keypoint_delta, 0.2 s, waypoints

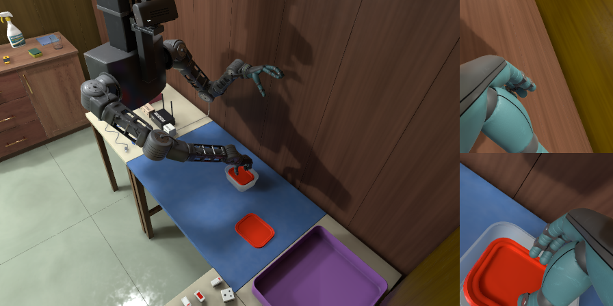R 134 1230 1110, 1 100 0, 77 -1 64, 47, tips 15 16 124, 24 78 125, 6 78 125, -10 40 66. L 224 755 1187, 59 38 -71, -41 90 14, 96, tips 15 12 123, 21 -106 124, 4 -106 125, -13 -107 122. Base. Camera 1312, 4 70 71, 100 -6 0

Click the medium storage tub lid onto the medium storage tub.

R500510502502499501495501495t500500500i500500499m500500500r500500500 L500500500 B500500500
